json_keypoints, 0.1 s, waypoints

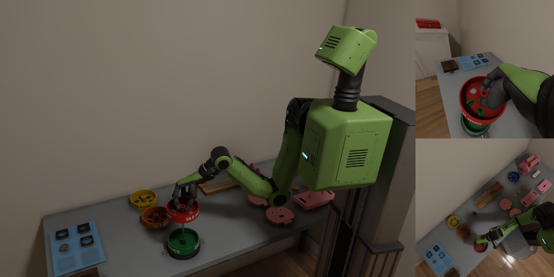R 484 -171 188, 21 32 -93, 84 -55 0, 12, tips 15 33 124, 24 60 125, 6 61 125, -10 42 56. Base. Camera 589 772 904, -18 -89 -43, -98 19 2
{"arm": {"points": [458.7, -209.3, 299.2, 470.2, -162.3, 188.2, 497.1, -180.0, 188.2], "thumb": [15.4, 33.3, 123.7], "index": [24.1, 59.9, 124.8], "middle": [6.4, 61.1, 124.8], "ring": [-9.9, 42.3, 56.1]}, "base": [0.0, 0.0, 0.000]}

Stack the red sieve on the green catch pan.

{"arm": {"points": [458.1, -208.8, 236.3, 474.4, -165.3, 125.2, 491.1, -176.3, 125.2], "thumb": [16.3, 42.9, 120.8], "index": [22.4, 55.7, 124.0], "middle": [6.1, 57.2, 122.6], "ring": [-9.9, 42.4, 56.0]}, "base": [-0.1, 0.0, 0.000]}
